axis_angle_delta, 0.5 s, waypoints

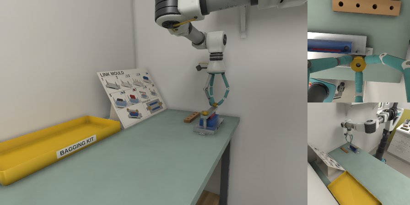R -173 -610 97, 0 0 -100, -98 18 0, 25, tips 0 -20 198, 16 9 198, -16 10 198. Base. Camera 626 -147 309, -64 -73 -22, -75 66 -4

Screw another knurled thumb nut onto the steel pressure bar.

position: 0.0 0.0 0.0; rotation: 0.00 0.00 -1.00 72.2; gripper: 0.9; thumb: 0.0 0.7 -0.2; index: -1.1 -0.5 -0.4; middle: 0.8 -0.5 -0.3
base: 0.0 0.0 0.0
